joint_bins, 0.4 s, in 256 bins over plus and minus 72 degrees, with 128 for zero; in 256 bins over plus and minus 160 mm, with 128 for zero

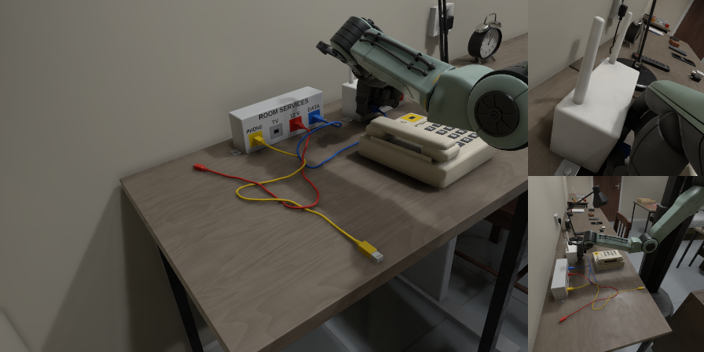R joints 81 28 73 -39 -83 87, 58 -669 783, 0 -27 -96, -96 -26 7, 2, tips 21 41 129, 24 69 131, 8 54 76, -13 52 67. Torso joints 588. Base. Camera 542 133 1172, -20 -84 -51, -95 29 -11

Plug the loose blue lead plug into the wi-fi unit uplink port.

129 125 132 130 130 122 0 128 128 128 128 128 128 128 128 128 128 128 128 128 128 128 128
